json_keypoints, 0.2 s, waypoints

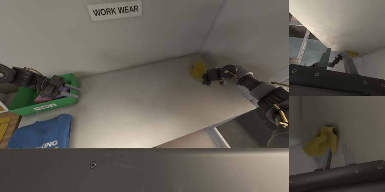R 685 -501 79, 57 -25 -79, -72 31 -62, 30. L 436 377 232, 3 -79 -61, 100 3 0, 34. Base. Head 0 56. Camera 121 0 668, 56 0 -83, 0 -100 0
{"right": {"points": [616.7, -471.8, 173.5, 702.8, -509.1, 94.6, 666.9, -493.5, 63.8]}, "left": {"points": [432.9, 471.4, 305.6, 463.4, 377.7, 232.0, 409.2, 375.8, 231.8]}, "base": [0.0, 0.0, 0.000], "head": [-0.001, 0.977]}

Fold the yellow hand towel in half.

{"right": {"points": [602.0, -491.1, 174.3, 686.7, -531.5, 95.4, 651.4, -514.6, 64.6]}, "left": {"points": [436.9, 467.5, 305.4, 466.7, 373.5, 231.8, 412.4, 372.1, 231.7]}, "base": [0.0, 0.0, 0.022]}
